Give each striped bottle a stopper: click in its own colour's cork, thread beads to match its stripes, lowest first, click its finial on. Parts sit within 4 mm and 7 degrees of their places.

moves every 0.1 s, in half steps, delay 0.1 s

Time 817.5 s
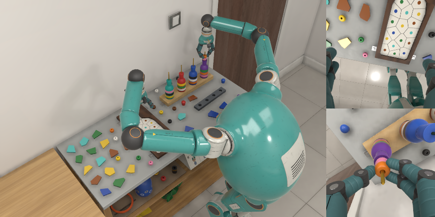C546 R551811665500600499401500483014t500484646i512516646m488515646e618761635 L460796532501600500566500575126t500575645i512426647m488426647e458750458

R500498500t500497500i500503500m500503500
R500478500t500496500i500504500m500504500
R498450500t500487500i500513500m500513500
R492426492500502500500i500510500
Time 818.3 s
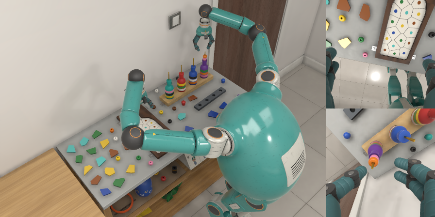C546 R544793658500600500400500493042t500470646i512529646m488529646e613755634 L460796532501600500566500575126t500575645i512426647m488426647e458750458

R429502424500532500500e451498497
R427504424500532500500e446496494
R428508422498532500500
R428508422498532500500
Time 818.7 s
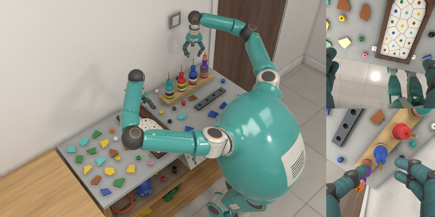C546 R529793641500600500401500516042t500470646i512529646m488529646e602754633 L460796532501600500566500575126t500575645i512426647m488426647e458750458

R428508422500532500500
R427506424500532500500
R428506422498532501500e430496476
R428506422498532501500e431490470
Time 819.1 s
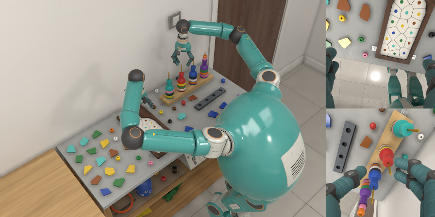C546 R513794624500600500408500540042t500470646i512529646m488529646e587754629 L460796532501600500566500575126t500575645i512426647m488426647e458750458

R428506422500532500500
R427506424500532500500
R427510424500530500500
R429512424500530502500
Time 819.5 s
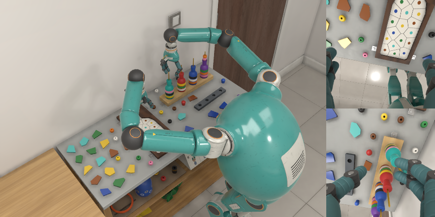C546 R497796607500600500421500561042t500470646i512529646m488529646e571753621 L460796532501600500566500575126t500575645i512426647m488426647e458750458

R433522427500530502500
R446550442500524500500
R462578460500516500500e465530475
R480596479500510502500
